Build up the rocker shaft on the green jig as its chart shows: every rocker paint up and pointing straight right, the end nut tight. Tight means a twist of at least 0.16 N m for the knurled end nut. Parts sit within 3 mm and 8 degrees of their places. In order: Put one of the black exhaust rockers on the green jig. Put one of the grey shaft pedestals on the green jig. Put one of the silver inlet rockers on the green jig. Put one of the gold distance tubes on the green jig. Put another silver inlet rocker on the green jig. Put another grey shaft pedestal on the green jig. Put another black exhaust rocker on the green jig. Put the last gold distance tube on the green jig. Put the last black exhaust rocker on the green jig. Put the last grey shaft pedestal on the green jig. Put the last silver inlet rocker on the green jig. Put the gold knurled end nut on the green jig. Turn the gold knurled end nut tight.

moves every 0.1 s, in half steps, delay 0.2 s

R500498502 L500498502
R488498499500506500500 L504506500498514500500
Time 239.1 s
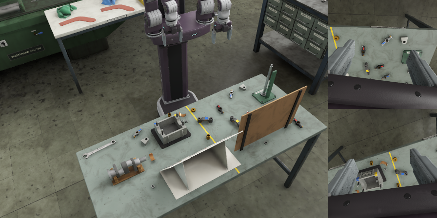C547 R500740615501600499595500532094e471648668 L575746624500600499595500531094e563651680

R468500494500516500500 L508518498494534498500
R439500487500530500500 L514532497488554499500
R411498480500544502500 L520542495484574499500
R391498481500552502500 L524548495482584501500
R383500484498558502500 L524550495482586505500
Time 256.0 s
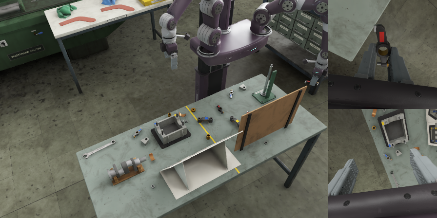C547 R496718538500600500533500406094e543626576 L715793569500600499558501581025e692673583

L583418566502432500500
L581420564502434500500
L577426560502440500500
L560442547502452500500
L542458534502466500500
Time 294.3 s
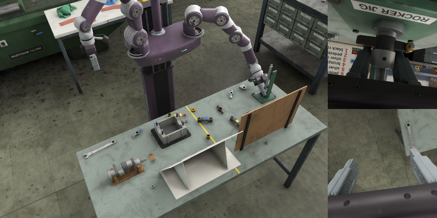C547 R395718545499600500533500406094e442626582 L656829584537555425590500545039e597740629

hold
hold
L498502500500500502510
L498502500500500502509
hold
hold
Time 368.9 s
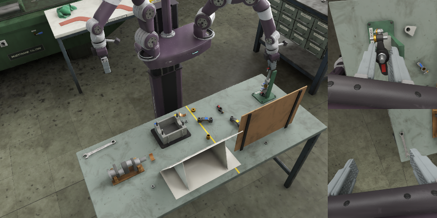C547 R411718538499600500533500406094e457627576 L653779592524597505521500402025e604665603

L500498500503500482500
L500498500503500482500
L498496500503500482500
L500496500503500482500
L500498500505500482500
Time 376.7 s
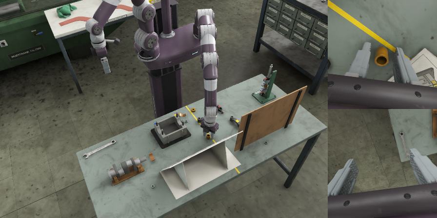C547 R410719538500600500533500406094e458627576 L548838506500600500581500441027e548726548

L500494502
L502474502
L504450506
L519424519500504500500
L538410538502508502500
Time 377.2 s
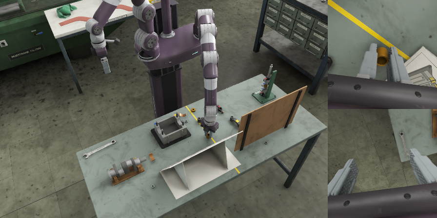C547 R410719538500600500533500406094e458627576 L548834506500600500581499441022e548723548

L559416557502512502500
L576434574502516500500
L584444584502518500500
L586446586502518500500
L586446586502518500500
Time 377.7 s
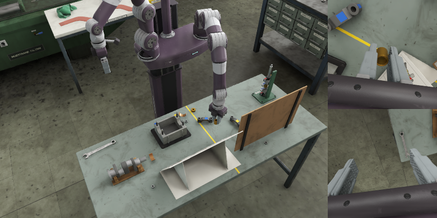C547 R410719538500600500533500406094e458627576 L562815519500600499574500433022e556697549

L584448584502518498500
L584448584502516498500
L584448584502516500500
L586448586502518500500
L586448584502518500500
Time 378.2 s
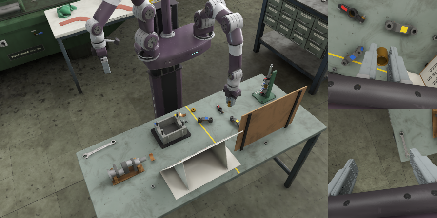C547 R410719538500600500533500406094e458627576 L584801541500600499562499422022e574679560

L586448584502518500500
L586448584502518498500
L584448584502518498500
L584448584502518500500
L586448584502518500500
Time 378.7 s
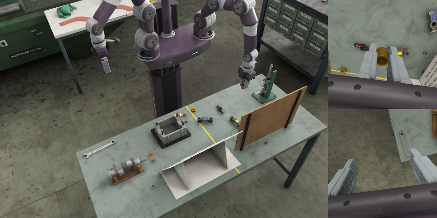C547 R411718538500600500533500406094e458627576 L607787564500600499548499412022e590666579

L588448584502518498500
L588448584502518498500
L586448584502518500500
L584448582502518500500
L580452576502516498500
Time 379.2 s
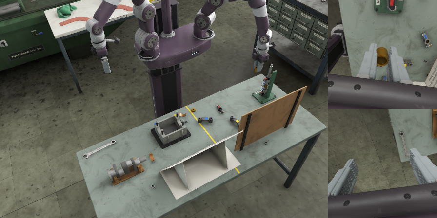C547 R411718538500600500533500406094e458627576 L628775584500600499534499406022e599657599

L563462561502512498500
L544472544502508500500
L523484523500506500500
L508494508
hold
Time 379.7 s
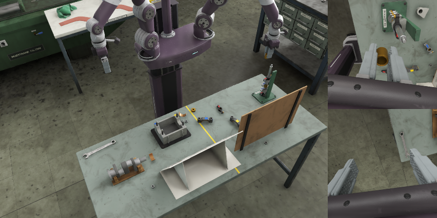C547 R411718538500600500533500406094e458627576 L646764602500600500522500402022e603654612

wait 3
L498498498
hold
hold
L498498500
hold
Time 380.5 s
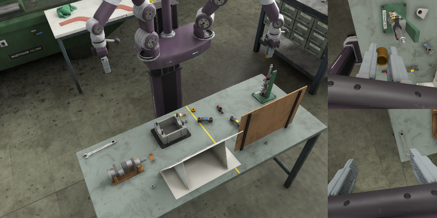C547 R411718538499600500533500406094e458627576 L647763602500600500521500402022e603654612

L498498500
L504500492
L513504475
L522510461
L528514453
L522520461
L511526479500500498500
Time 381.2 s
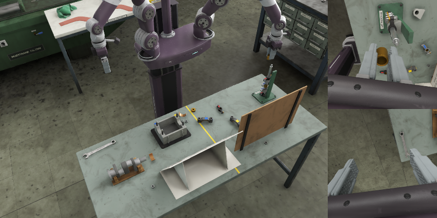C547 R410718538500600500533500406094e458627576 L650764598500600500521500402022e605657609

L504528494
L498526500
L498520502
L498514500
L498510500
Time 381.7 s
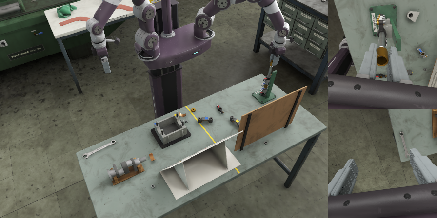C547 R411718538499600500533500406094e458627576 L653772592500600500521500402022e609663606

L498508500
L498508500
hold
hold
hold
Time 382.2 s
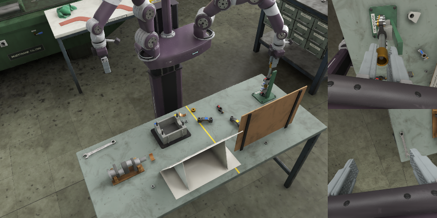C547 R411718538499600500533500406094e458627576 L653775592500600500521500402022e610665605

L500508502503500488508
L500518502505500476500
L500512500505500476500
L500502500503500480500
L502496500503500482500
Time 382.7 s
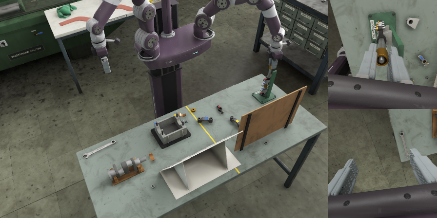C547 R411718538499600500533500406094e458627576 L653778592511599503521500402022e609665604

L502496500503500482500
L500496500503500482500
L500496500503500482500
L500498500503500482500
L500498500503500482500
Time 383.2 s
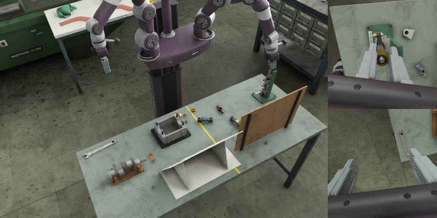C547 R411718538499600500533500406094e458627576 L654778592529596506521500402022e604664603

L500496500505500482500
L500496500505500482500
L500496500503500482500
L500498500503500480500
Re500500498 L500498500505500474500e452534506
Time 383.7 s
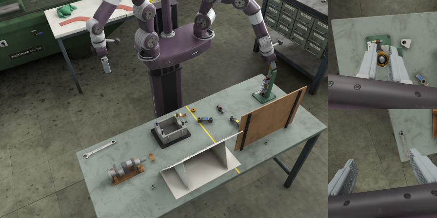C547 R411718538499600500533500406094e458627576 L654777592545589510521500402022e593670604

Re498500500 L500496500506500468500e454536504
L502496502508500466500
L502500502506500468504
L502520500503500478500e511524479
L502544500e527530479
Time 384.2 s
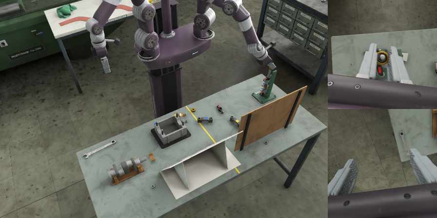C547 R410718538499600500533500406094e458627576 L655777592567573514521500402022e581679605

Re502500500 L500560500e529538481
L500560500e531540480
L500544500
L500526500
L500516502e512512493
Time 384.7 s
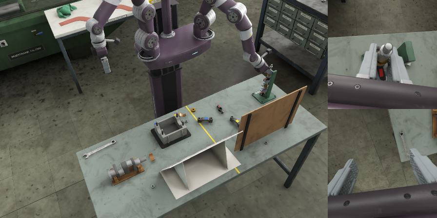C547 R411718538500600500533500406094e458627576 L655790592572568515521500402022e587688600

L500514502e514508491
L500508500e508506494
Le502504498
hold
hold
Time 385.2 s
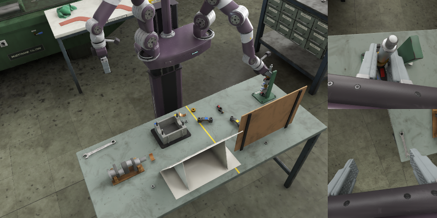C547 R410719538500600500533500406094e457627576 L655793592572568515521500402022e590691598

L500500500500500500500
hold
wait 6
L500500500500500500510
L500500500500500500505
L496496500
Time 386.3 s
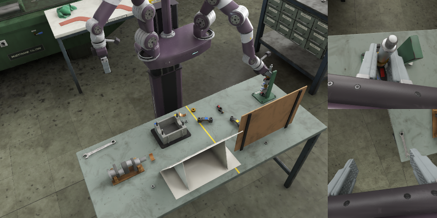C547 R410718538500600500533500406094e458627576 L655793592572568515521500402022e590691598

L484486497
Re502500500 L470476496500500502500e491468488
L462470494500498502500
L455472490500494504500
L441490483499482510500
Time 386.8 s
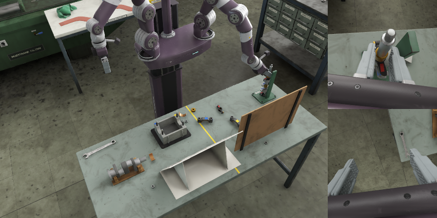C547 R411718538499600500533500406094e458627576 L652790591572568515521500402027e589687597

L425510474495470518500
L410532466491458524500
L402548461487450529500
L398554459483446529500
L398556459481446529500
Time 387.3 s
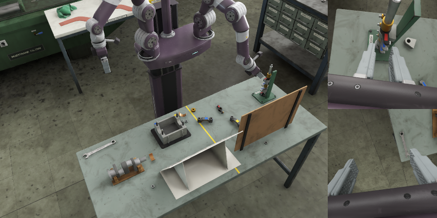C547 R410718538499600500533500406094e458627576 L634790585559577525540499408027e584681587

L398556459477446527500
L398554459475446525500
L398554459471446523500
L396554459469446520500
L396554459469446516500
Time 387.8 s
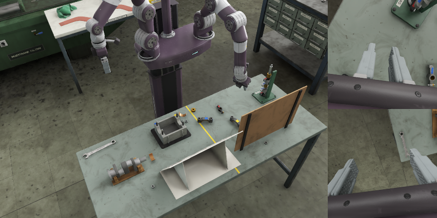C547 R410718538499600500533500406094e458627576 L606805574524592530579499439027e581686573

L400554461467446514500
L410552464469452512500
L424548472472460507519
L451548484482474505500
L476544495490488502500
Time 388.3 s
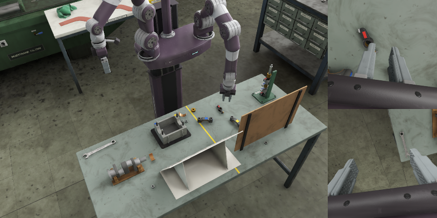C547 R410718538499600500533500406094e458627576 L580820562502600509598499482027e574695568

L492526500
hold
hold
L500500502
hold
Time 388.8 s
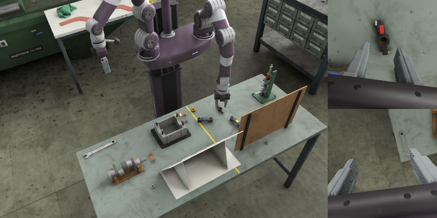C547 R410718538500600500533500406094e458627576 L573829559500600501600500494046e570703568

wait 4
L502500502
hold
L502498502
hold
hold
L500518502500498500500
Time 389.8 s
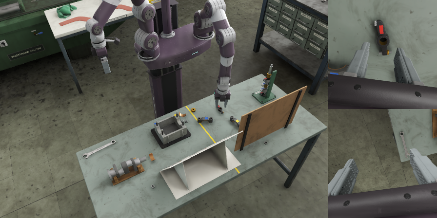C547 R410718538500600500533500406094e458627576 L573829559500600500600500494046e570703568

L500536502
L500538502500498500500
L502530502
L502524502
L500520502
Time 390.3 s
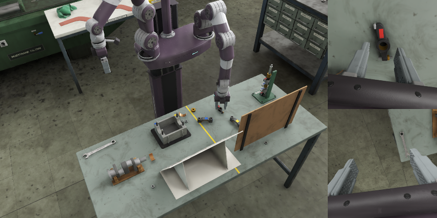C547 R410718538500600500533500406094e458627576 L573835560500600501600500495046e570709568

L500510500
hold
hold
hold
L500500502498500500460
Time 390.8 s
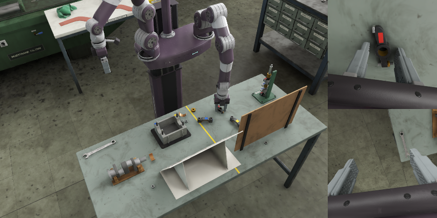C547 R410718538500600500533500406094e458627576 L573839560500600500600500496046e570713568

L500500502500500500460
L500498502500500500460
L500498502500500500490
L500486502500500500490
L500466502500500500490
L506438510500494500500
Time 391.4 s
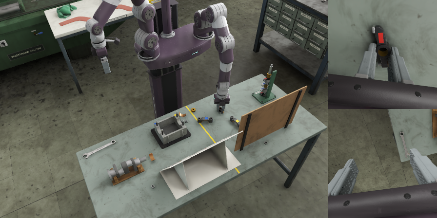C547 R410718538500600500533500406094e458627576 L573839560500600500600500496024e570713569

L515412525500486500500
L528406547500474502500
L542418570502460502500
L552430585502450500500
L557438591502446500500
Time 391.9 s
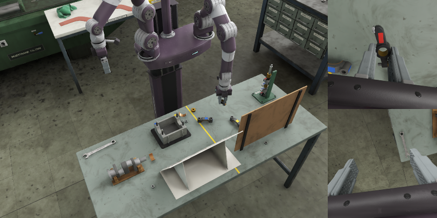C547 R410719538500600500533500406094e457627576 L577821565500600499600500506024e573696573

L559438591502444500500
L564436587504444500500
L570436581504442500500
L580434570504440500500
L579440554502446500500
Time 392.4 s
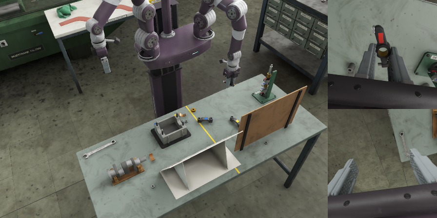C547 R410718538500600500533500406094e457627576 L592804588500600499585501552024e587678593

L572450536502456500500
L565458525502462500500
L559460519502466500500
Re500502500 L549468514502472500500e535472512
Re500504500 L540476506502478500500e526480507
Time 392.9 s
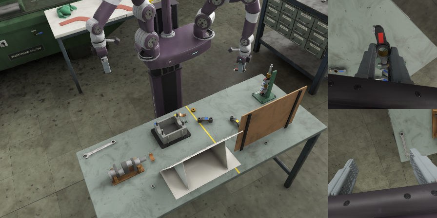C547 R411718538500600500533500406094e457627576 L610789602500600499553501585024e604663605

Re502504502 L534480504500482498500e514486507
L532482504500484498500
L532480504500484500500
L530480504500484500500
L542474504500478500500
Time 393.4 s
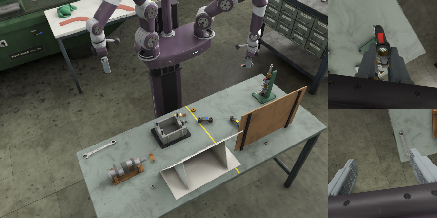C547 R411718538500600500533500406094e458628576 L621783605500600500535500594024e610657608

L572458502500462500500
L596444501500452500500
L602442503500450500500
L592450503500454498500
L568462503502466498500
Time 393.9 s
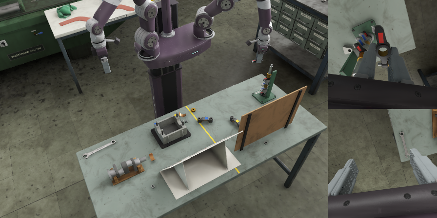C547 R410718538500600500533500406094e458628576 L637773605499600500506500600024e608654612

L542474502502478498500
L518486499500490498500
L504496500
hold
hold
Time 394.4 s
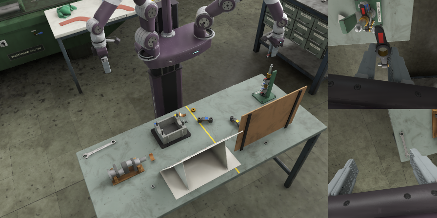C547 R411718538499600500533500406094e458628576 L653764606500600500479500598024e609655614

hold
hold
L496498498
L494498498
hold
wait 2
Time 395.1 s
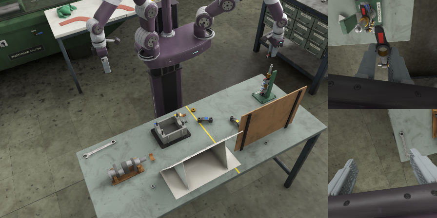C547 R411718538499600500533500406094e458628576 L653765606500600500479500598024e609655614

L499502480
L500506458
L499510444
L499512442
L498520458
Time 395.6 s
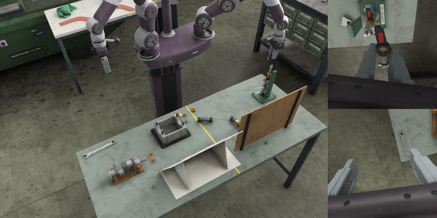C547 R411718538499600500533500406094e458628576 L653766600500600500479500598024e610656611

L497528478
L498528494
L498526500
L498518502
L498512502
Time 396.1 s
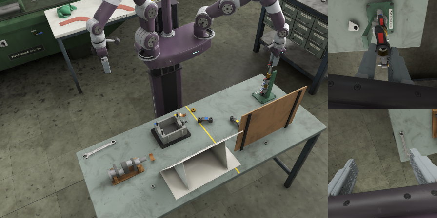C547 R411718538499600500533500406094e458628576 L653773592500600500479500598024e612661605

L498510500
L500508500
L500504500
hold
hold
